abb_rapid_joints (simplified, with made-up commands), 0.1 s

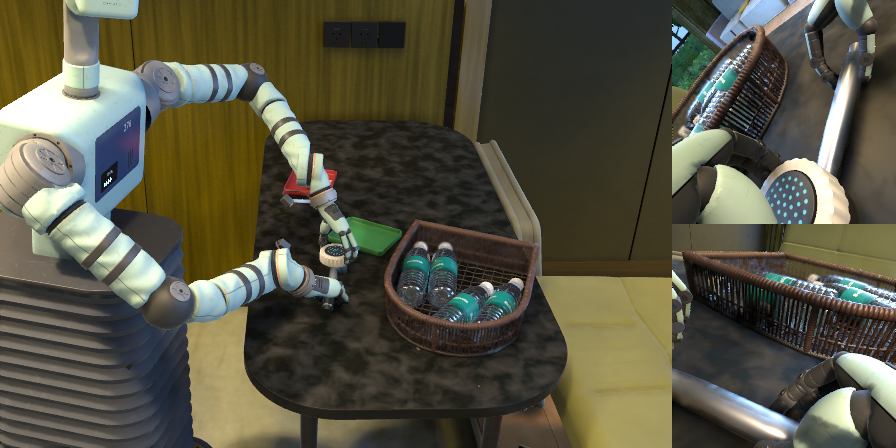R joints 55 13 -69 75 32 -44 100, 488 144 17, -9 57 -82, 99 16 0, 19, tips 12 24 104, 17 56 105, 4 56 105. L joints 46 76 -67 108 59 -35 41, 468 290 44, -1 0 -100, -88 47 1, 64, tips 12 0 105, 18 -76 105, 3 -76 105. Torso joints 245. Base. Camera 837 -1365 1041, -19 86 -48, 97 23 3
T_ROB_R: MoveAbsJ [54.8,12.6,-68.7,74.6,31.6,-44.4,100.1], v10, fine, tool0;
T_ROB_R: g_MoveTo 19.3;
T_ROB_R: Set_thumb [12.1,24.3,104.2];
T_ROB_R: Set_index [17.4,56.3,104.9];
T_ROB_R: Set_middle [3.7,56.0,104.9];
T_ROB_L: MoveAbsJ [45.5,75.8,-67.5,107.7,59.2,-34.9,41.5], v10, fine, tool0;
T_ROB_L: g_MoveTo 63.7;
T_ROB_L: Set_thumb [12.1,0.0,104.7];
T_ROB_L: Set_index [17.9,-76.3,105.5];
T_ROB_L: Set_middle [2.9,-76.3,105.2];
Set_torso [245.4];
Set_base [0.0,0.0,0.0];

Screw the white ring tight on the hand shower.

T_ROB_R: MoveAbsJ [54.8,12.4,-68.9,74.0,31.7,-44.0,99.8], v30, fine, tool0;
T_ROB_R: g_MoveTo 4.4;
T_ROB_R: Set_thumb [13.5,44.4,97.2];
T_ROB_R: Set_index [16.8,44.1,101.4];
T_ROB_R: Set_middle [3.7,50.2,103.5];
T_ROB_L: MoveAbsJ [55.3,76.9,-79.3,102.1,88.3,-24.7,-0.3], v500, fine, tool0;
T_ROB_L: g_MoveTo 49.1;
T_ROB_L: Set_thumb [15.0,-37.8,99.7];
T_ROB_L: Set_index [17.0,-51.5,103.4];
T_ROB_L: Set_middle [3.8,-63.3,103.3];
